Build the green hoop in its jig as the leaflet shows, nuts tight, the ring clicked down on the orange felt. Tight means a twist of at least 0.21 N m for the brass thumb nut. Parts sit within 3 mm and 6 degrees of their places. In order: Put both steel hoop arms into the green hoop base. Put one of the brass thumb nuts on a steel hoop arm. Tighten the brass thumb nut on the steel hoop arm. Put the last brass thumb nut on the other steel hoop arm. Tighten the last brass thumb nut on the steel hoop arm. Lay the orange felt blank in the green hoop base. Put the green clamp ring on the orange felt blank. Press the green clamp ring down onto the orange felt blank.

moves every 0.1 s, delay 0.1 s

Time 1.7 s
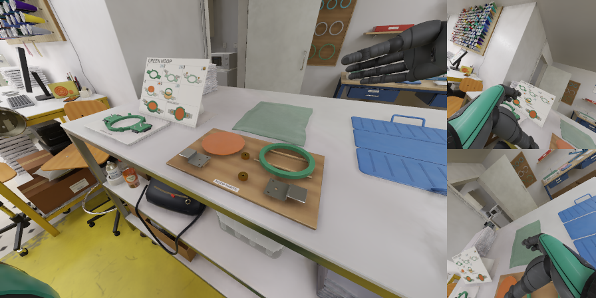C534 R561510336424534556563514576096t515488623i521606624m504606625r487607622l472604602e606564253 L394519309574530560548540422096t515512623i521394624m504394625r487393622l472396602e400594249 E516529

hold
R500497499e503495497 L500498500
R499492499e510485490 L500493499e500494501
R500485498e513474485 L500486498e501487501
R500479498e512467483 L500480498e501481500
R500474498501500500500e510463485 L499475498e500476500
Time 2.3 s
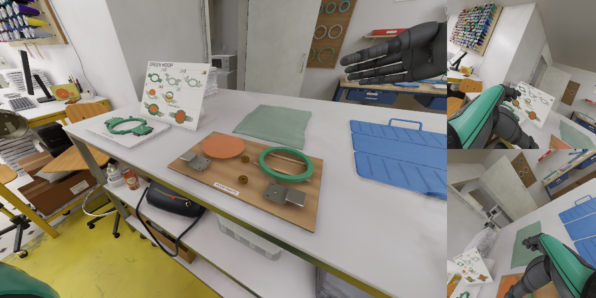C533 R562510337424534556563514577096t515488623i521606624m504606625r487607622l472604602e610563251 L395519310574530560548540422096t515512623i521394624m504394625r487393622l472396602e400595251 E516529

R500471499e508462488 L499471499500500500500e497474501
R500474500e505466490 L500474500e498476500
R500478501e503470491 L500478501e500478499
R500480501e502473492 L500479501e502479498
R501477500e502471493 L500477500e501477499
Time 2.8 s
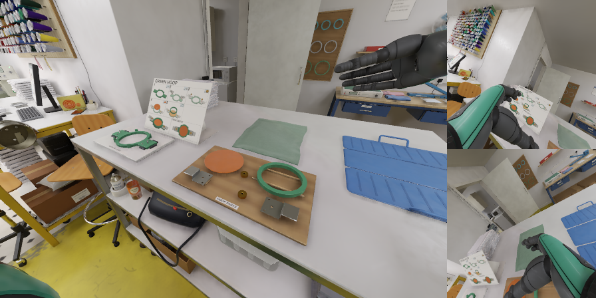C531 R563509341424533556563513577096t515488623i521606624m504606625r487607622l472604602e614557249 L396519315574529560547540422096t515512623i521394624m504394625r487393622l472396602e400595256 E516529

R501477500e502471493 L500477500e501477499
R500478500e502472493 L500478500e501478499
R500480500e501473494 L500479501e502479499
R500479501e501473495 L500478501e501478499
R501479501499500500500e501473495 L501478500e501478499
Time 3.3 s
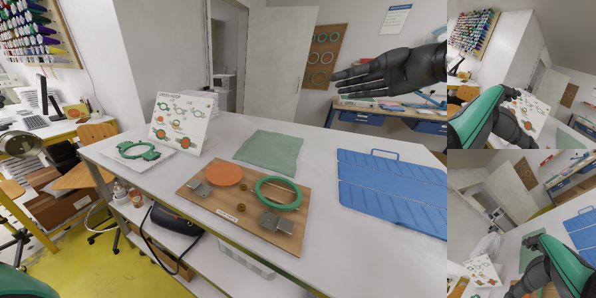C530 R564511344424533556563513577096t515488623i521606624m504606625r487607622l472604602e616556249 L397520318574529560547540422096t515512623i521394624m504394625r487393622l472396602e401596258 E516529

R501480500e502473495 L501479500e502479499
R500480500e502474494 L500480500e502479500
R500481500e502474494 L500480500e502479500
R500484501e503476493 L500484501e505482499
R500489501e503482493 L500490501e506487499
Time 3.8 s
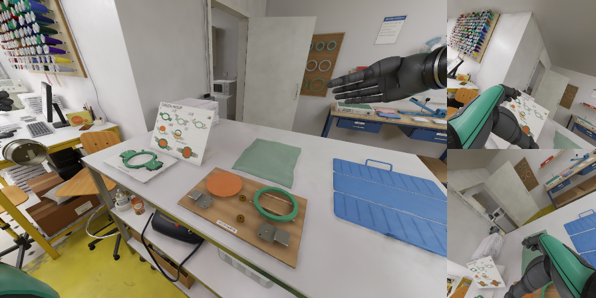C529 R565512346424534556563514576096t515488623i521606624m504606625r487607622l472604602e617554248 L398521320574530560547540421096t515512623i521394624m504394625r487393622l472396602e402597260 E516529

Re502490495 Le504494500
hold
hold
L500498500
hold
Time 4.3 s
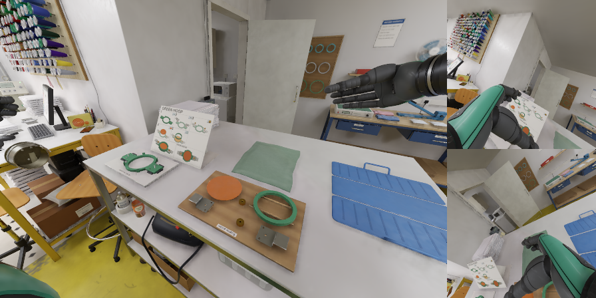C528 R565514347424534556563514576096t515488623i521606624m504606625r487607622l472604602e618552247 L398523321574530560547540421096t515512623i521394624m504394625r487393622l472396602e404597260 E516529

hold
B500503499
B501508498
B501514496
B502519495
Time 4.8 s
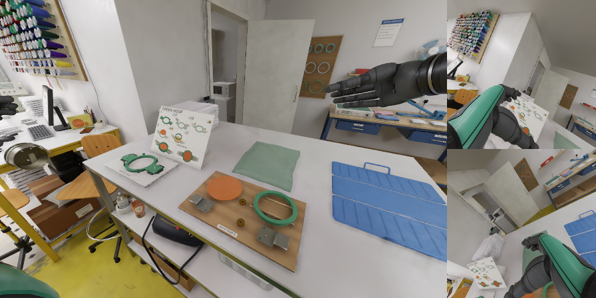C528 R565514347424533556563514576096t515488623i521606624m504606625r487607622l472604602e618552247 L398523321574530560547540422096t515512623i521394624m504394625r487393622l472396602e404597261 E516529

B502525494
B503530492
B503534490
B504539489
B504543489
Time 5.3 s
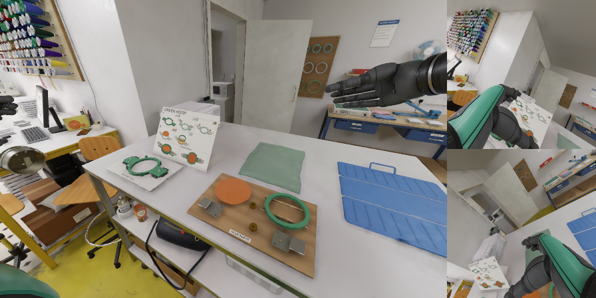C528 R565514347424534556563514576096t515488623i521606624m504606625r487607622l472604602e620552247 L398523321574530560547540422096t515512623i521394624m504394625r487393622l472396602e406597259 E516529

B504547488
B505551487
B505554485
B506556485
B506558484
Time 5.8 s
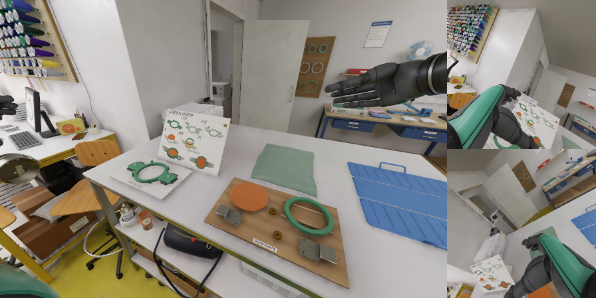C528 R565514347424534556563514576096t515488623i521606624m504606625r487607622l472604602e621552247 L398523321574530560547540422096t515512623i521394624m504394625r487393622l472396602e406597259 E516529

B506561484
B506562484
B506562484
R499500500 B506562483
B506561483
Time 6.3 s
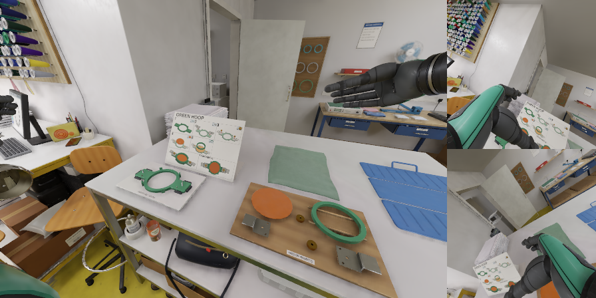C528 R565514347424534556563514576096t515488623i521606624m504606625r487607622l472604602e622552246 L398523321574530560547540422096t515512623i521394624m504394625r487393622l472396602e407597259 E516529

B506560484
B506559484
B506557485
B505555486
B505552486
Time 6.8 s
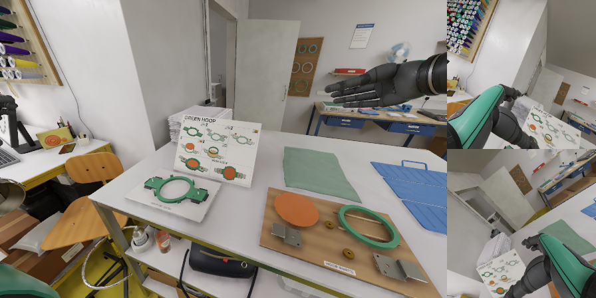C528 R565514347424534556563514576096t515488623i521606624m504606625r487607622l472604602e621552246 L398523321574530560547540421096t515512623i521394624m504394625r487393622l472396602e407597259 E516529

B505548487
B504544488
B503540489
B503536490
B503531492
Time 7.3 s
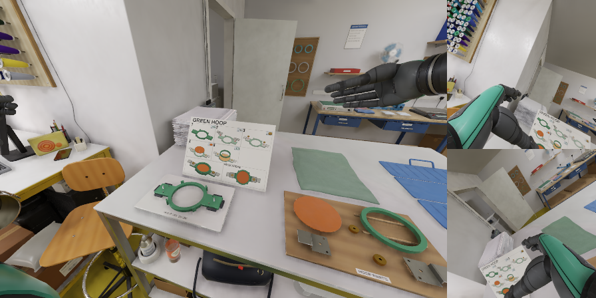C528 R565514347424534556563514576096t515488623i521606624m504606625r487607622l472604602e621552246 L398523321574529560547540421096t515512623i521394624m504394625r487393622l472396602e406597259 E516529

B502526493
B502521495
B502515496
B501509497
B500504499
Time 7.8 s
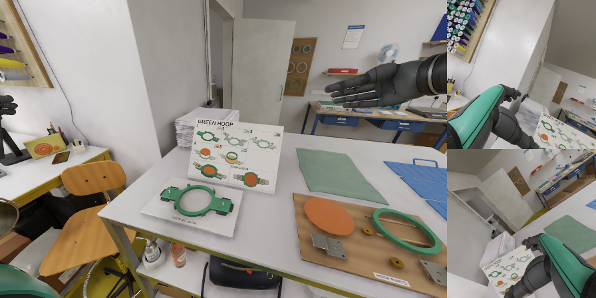C528 R565514347424534556563514576096t515488623i521606624m504606625r487607622l472604602e620552246 L398523320574529560547540421096t515512623i521394624m504394625r487393622l472396602e405597260 E516529

hold
hold
hold
hold
hold
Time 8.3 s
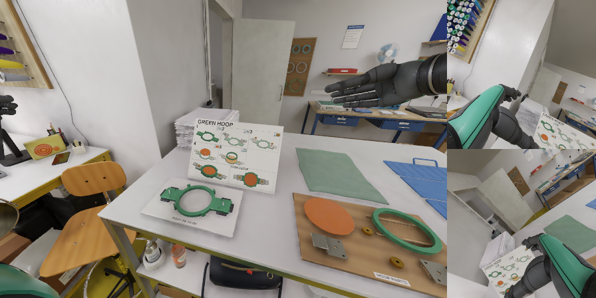C528 R565514347424534556563514576096t515488623i521606624m504606625r487607622l472604602e618552247 L398523321574530560547540422096t515512623i521394624m504394625r487393622l472396602e404597261 E516529

E492505
E471518
E447532
E435539
E446532
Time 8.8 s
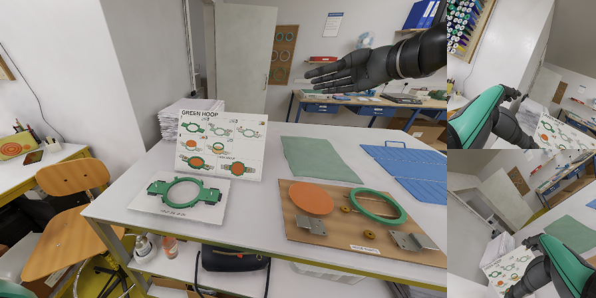C533 R549512354418534546553514584096t515488623i521606624m504606625r487607622l472604602e615551262 L387521307566530569557540428096t515512623i521394624m504394625r487393622l472396602e400595249 E509533

hold
hold
hold
hold
hold
hold
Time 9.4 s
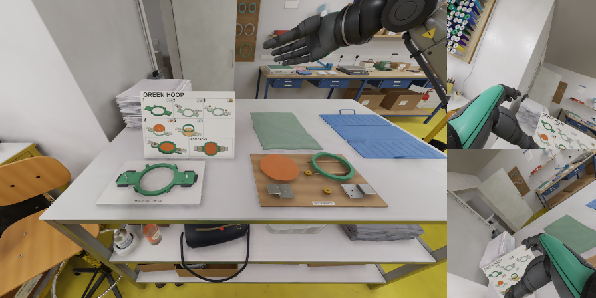C538 R530510361412534533540514591096t515488623i521606624m504606625r487607622l472604602e609549280 L376519290555530578567540437096t515512623i521394624m504394625r487393622l472396602e399593234 E500538

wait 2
Ri501500500r500487501l500497502
Ri502500500m501500500r500460494l502476507
Ri502500500m502500500r502439468l506444494
Rm502500500r503449451l507439465
Rr502475457l504462454
Rr501495478l501491465
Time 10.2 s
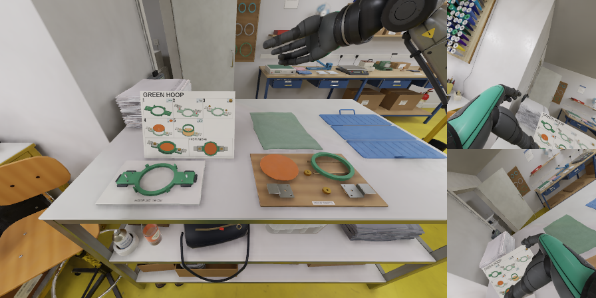C538 R530510361412534533540514591096t515488623i523605624m506606625r489545592l477548596e609549280 L376519290555530578567540437096t515512623i521394624m504394625r487393622l472396602e399593234 E500538

Rl500501488
Rr500500495l501501495
Rr500501495
R498500499499499502500r500500498
R495500497499497504500r500500498l500500499
